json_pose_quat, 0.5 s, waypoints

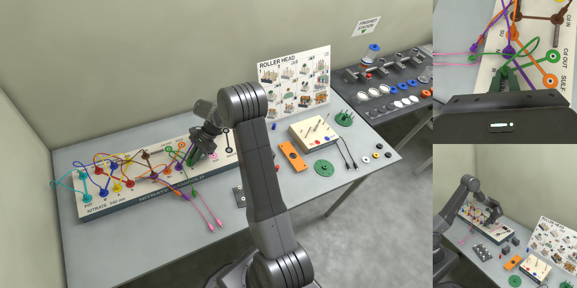R 582 -69 73, -2 59 -81, 100 4 0, 14. Base. Camera 58 265 1009, 45 -40 -80, -61 -79 5
{"arm": {"position": [0.582, -0.069, 0.073], "rotation": [0.222, -0.660, -0.685, -0.213], "gripper": 0.014}, "base": [0.000, 0.000, 0.000]}

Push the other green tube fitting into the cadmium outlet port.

{"arm": {"position": [0.582, -0.080, 0.093], "rotation": [0.223, -0.666, -0.680, -0.212], "gripper": 0.024}}
